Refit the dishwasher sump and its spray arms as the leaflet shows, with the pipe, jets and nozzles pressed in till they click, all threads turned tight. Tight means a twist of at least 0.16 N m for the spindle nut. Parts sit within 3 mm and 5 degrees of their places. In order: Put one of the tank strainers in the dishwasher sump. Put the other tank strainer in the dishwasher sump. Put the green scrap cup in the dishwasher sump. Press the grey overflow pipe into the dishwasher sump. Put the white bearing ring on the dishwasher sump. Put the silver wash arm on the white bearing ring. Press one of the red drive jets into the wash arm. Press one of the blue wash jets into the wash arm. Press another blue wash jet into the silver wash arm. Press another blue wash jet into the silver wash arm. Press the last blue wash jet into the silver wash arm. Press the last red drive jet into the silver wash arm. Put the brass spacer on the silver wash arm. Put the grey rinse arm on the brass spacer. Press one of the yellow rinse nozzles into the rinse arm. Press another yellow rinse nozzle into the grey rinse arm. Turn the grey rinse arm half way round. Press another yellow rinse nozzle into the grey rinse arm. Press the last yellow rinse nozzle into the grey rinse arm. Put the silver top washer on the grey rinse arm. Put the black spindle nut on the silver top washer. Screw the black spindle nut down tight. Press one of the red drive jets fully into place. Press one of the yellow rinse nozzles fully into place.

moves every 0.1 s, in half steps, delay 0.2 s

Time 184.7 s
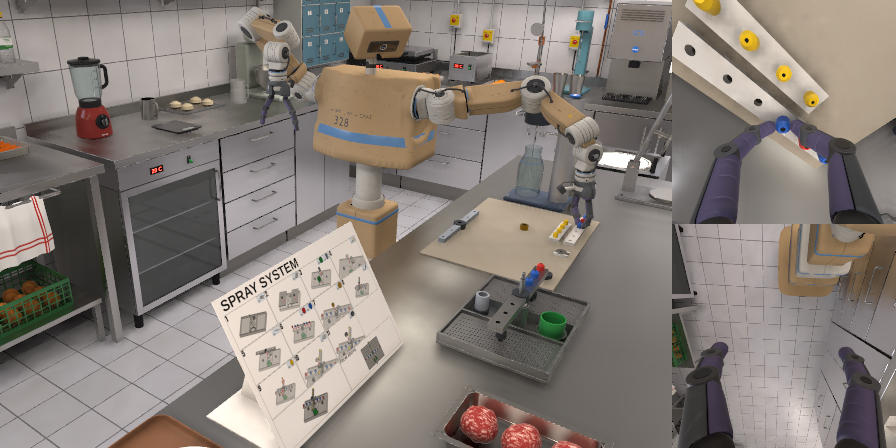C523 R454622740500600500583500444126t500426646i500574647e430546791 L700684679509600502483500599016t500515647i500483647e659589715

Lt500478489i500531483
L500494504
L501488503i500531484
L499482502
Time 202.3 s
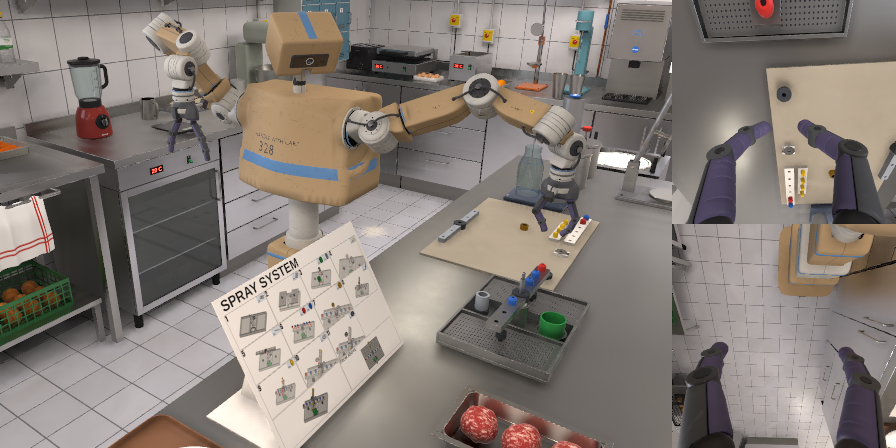C523 R399621657500600500583500444126t500426646i500574647e375546709 L647654601506600508418500557031t500524646i500477647e598573627

B425500501
B425500500
B425500500
B428500500
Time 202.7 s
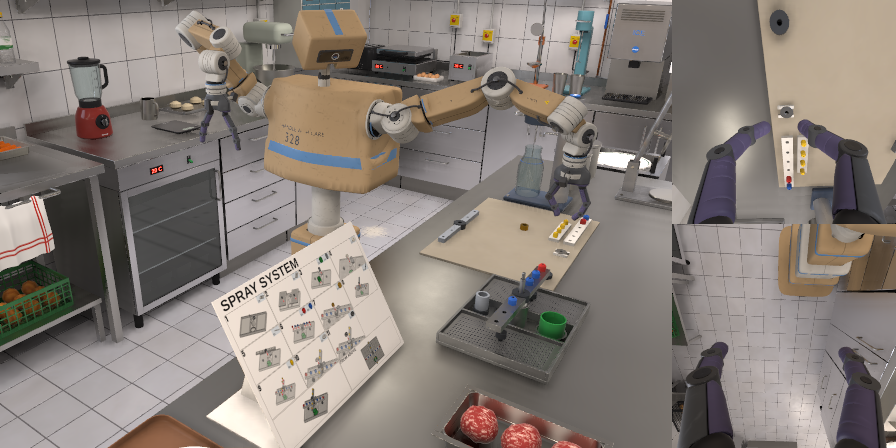C523 R416621684500600500583500444126t500426646i500574647e392546735 L665654628506600508418500557031t500524646i500477647e615573653

B431499500
B434499500
B436500500
B441500500
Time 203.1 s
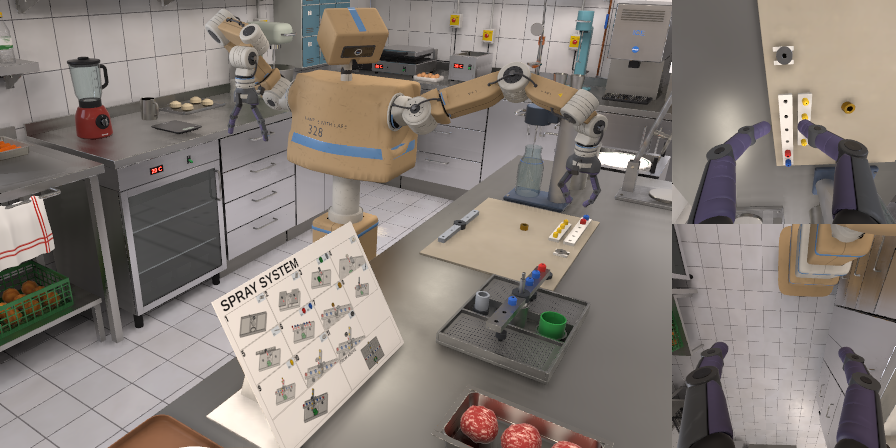C523 R434621709500600500583500444126t500426646i500574647e409546760 L682654653506600508418500557031t500524646i500477647e632573678

B444500500
B450500500
B455500500
B462499500
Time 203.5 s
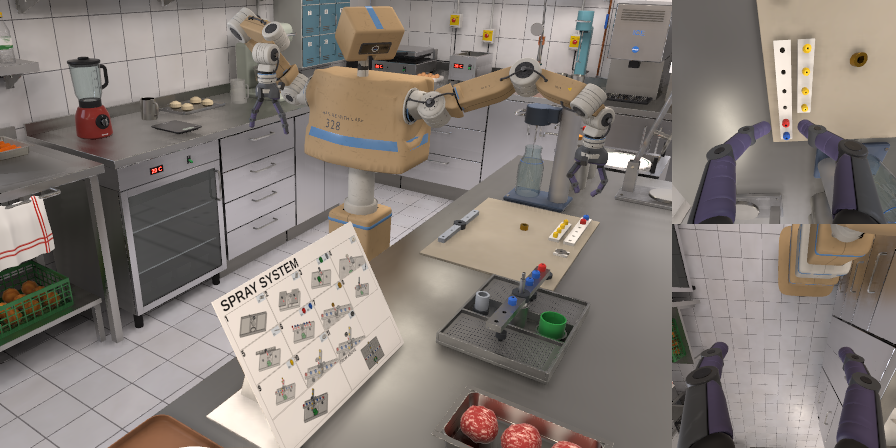C523 R448621730500600500583500444126t500426646i500574647e424546781 L697654674506600508418500557031t500524646i500477647e647573699

B468499500
B475500500
B481500500
B488500500
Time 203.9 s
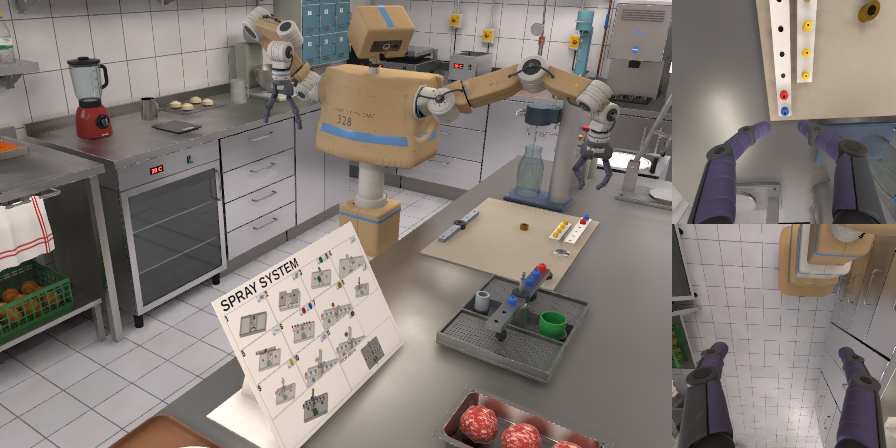C523 R457621745500600500583500444126t500426646i500574647e433546795 L706654688506600508418500557031t500524646i500477647e656573713

hold
hold
hold
hold
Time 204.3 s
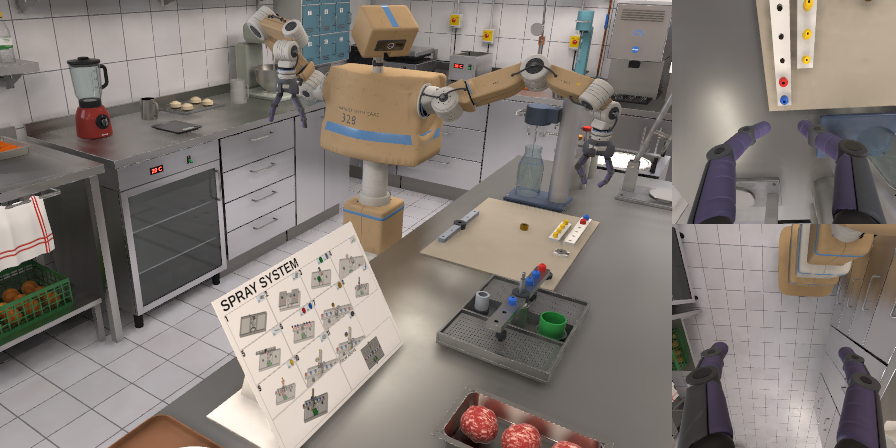C523 R461621749500600500583500444126t500426646i500574647e436546800 L709654693506600508418500557031t500524646i500477647e659573718

hold
hold
L501518507
L503540508
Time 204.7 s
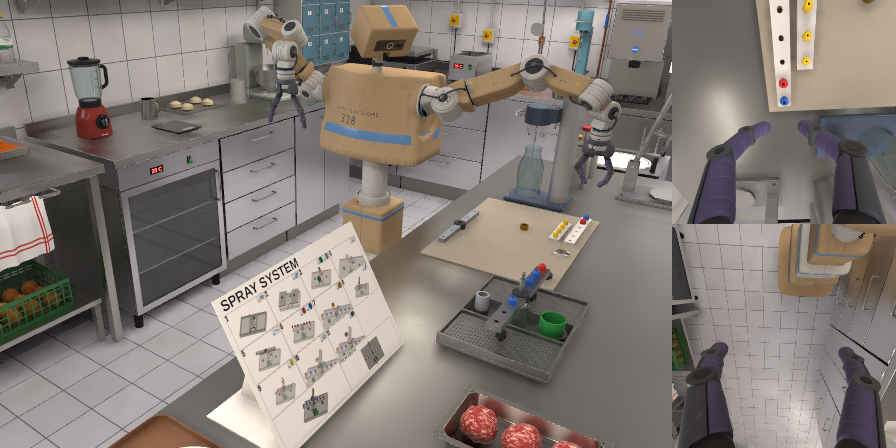C523 R460622749500600500583500444126t500426646i500574647e436546800 L709654692506600508418500557031t500524646i500477647e659573718

L504564511
L505578513
L505582513
L503576512
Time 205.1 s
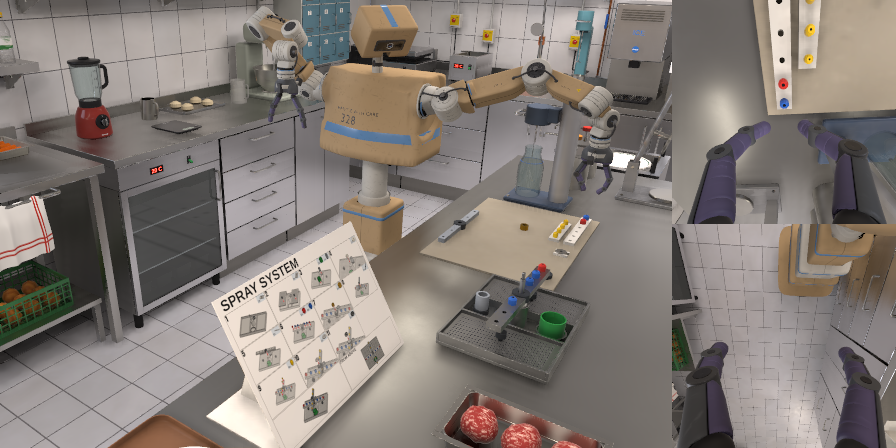C523 R460622749500600500583500444126t500426646i500574647e436546800 L710663693506600508418500557031t500524646i500477647e662578719

L502560510
L500540504
L499528502
L499522502
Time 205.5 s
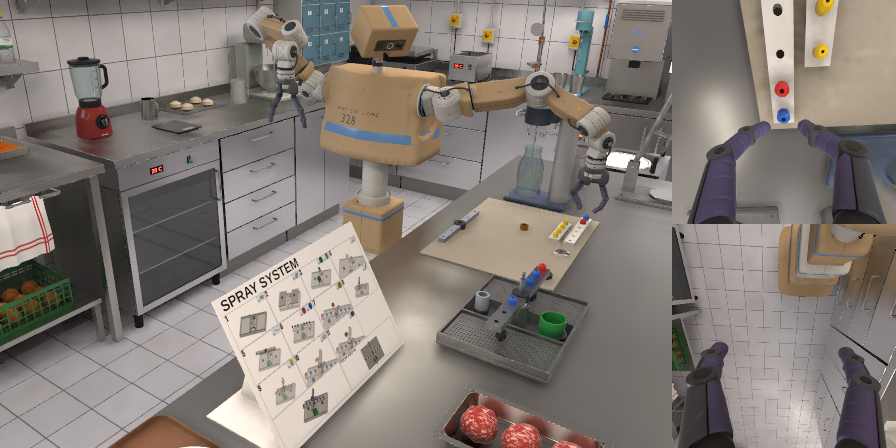C523 R460621749500600500583500444126t500426646i500574647e436546800 L711679695505600508418500557031t500524646i500477647e664587720

hold
L498500504
hold
hold
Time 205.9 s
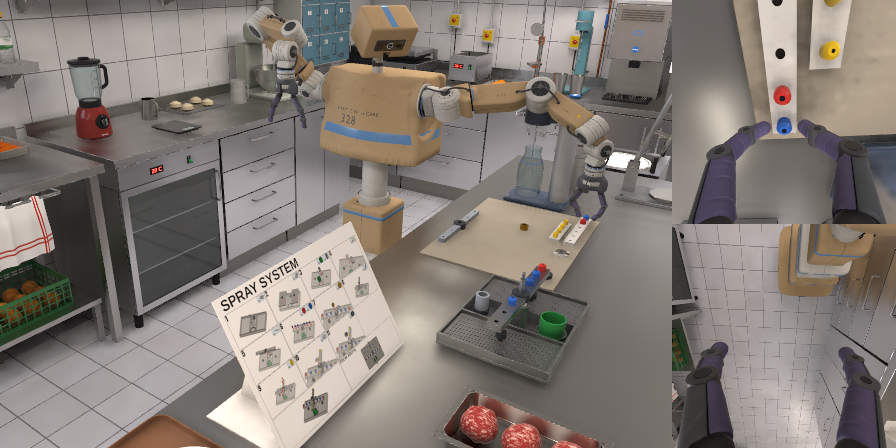C523 R460622749500600500583500444126t500426646i500574647e436546800 L711684695506600508418500557031t500524646i500477647e665591719

hold
L500498504t500496500i500505500
L502500505
Lt500496500i500505500
L500498504t500496500i500505500
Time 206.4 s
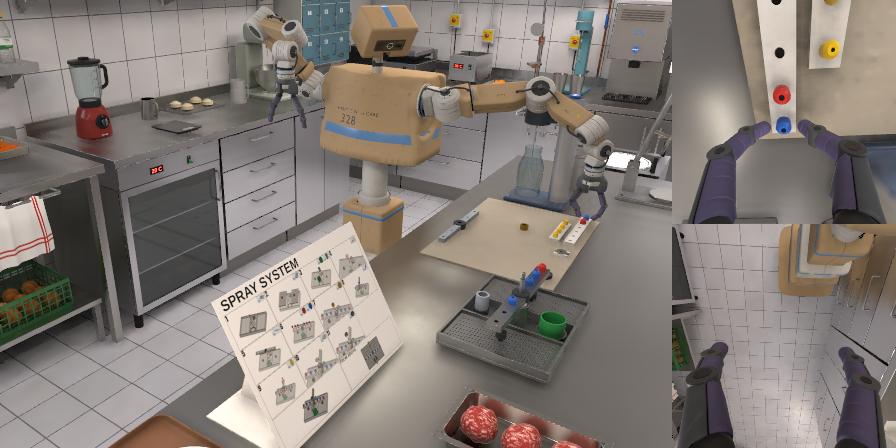C523 R460622749500600500583500444126t500426646i500574647e436546800 L711684695506600508418500557030t500524646i500477647e665591720

Lt500496500i500505500
L498496504t500496500i500505500
Lt500496500i500505500
Lt500497499i500507498
